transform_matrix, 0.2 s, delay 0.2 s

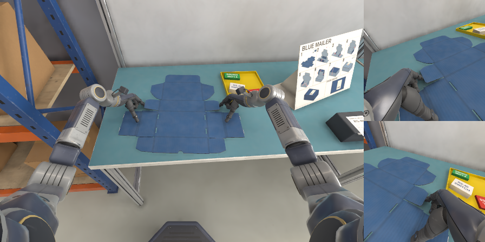R 631 -202 919, -13 45 -88, 99 13 -8, 64, tips 15 -8 124, 16 98 126, 6 43 75, -10 40 66, -22 39 60. L 630 204 920, -13 -44 -89, -99 13 8, 66, tips 15 9 124, 15 -101 125, 6 -44 74, -10 -40 66, -21 -39 60. Base. Head 0 52. Camera 110 0 1509, 62 0 -79, 0 -100 0
right matrix: -0.079 0.988 -0.132 0.631 0.883 0.130 0.451 -0.202 0.462 -0.081 -0.883 0.919; gripper: 0.064; thumb: 0.015 -0.008 0.124; index: 0.016 0.098 0.126; middle: 0.006 0.043 0.075; ring: -0.010 0.040 0.066; little: -0.022 0.039 0.060
left matrix: -0.076 -0.989 -0.127 0.630 -0.889 0.125 -0.441 0.204 0.452 0.080 -0.888 0.920; gripper: 0.066; thumb: 0.015 0.009 0.124; index: 0.015 -0.101 0.125; middle: 0.006 -0.044 0.074; ring: -0.010 -0.040 0.066; little: -0.021 -0.039 0.060
base: 0.000 0.000 0.000
head: 0.003 0.903

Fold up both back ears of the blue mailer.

right matrix: -0.079 0.988 -0.132 0.632 0.884 0.131 0.450 -0.188 0.461 -0.081 -0.883 0.942; index: 0.015 0.104 0.124; little: -0.021 0.039 0.060
left matrix: -0.080 -0.989 -0.127 0.629 -0.890 0.128 -0.439 0.190 0.450 0.078 -0.890 0.943; index: 0.015 -0.103 0.124; middle: 0.006 -0.044 0.075; ring: -0.010 -0.040 0.065
